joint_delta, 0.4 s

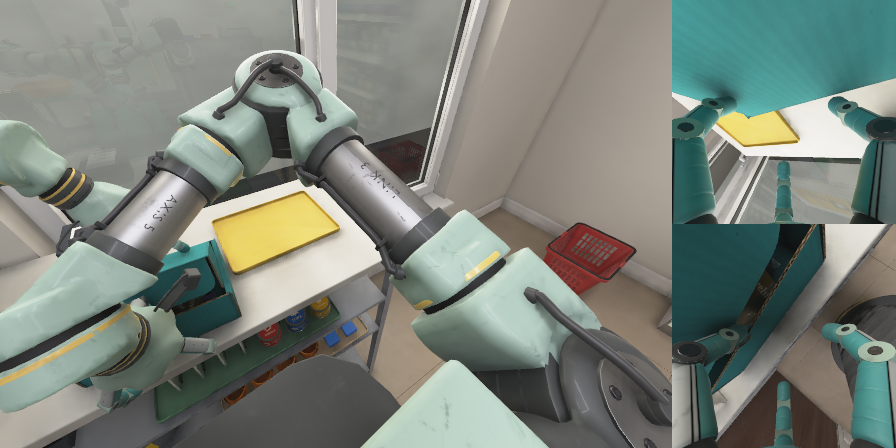R joints 112 -1 -101 123 -128 99 94, 383 60 889, 41 -1 -91, -91 0 -41, 95, tips 0 -54 147, 48 28 147, -49 28 147. L joints 103 20 -98 72 -85 81 109, 594 13 932, 3 -44 -90, 11 89 -44, 111, tips 0 62 146, 56 -34 146, -54 -32 146. Torso joints 243. Base. Camera 94 -48 1288, 61 -45 -65, -59 -81 0

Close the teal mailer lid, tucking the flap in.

R497498517461538497463507t500490499i500500500m499500500 L499501493515487489509503t500500500i512515499m500500500 B500500500
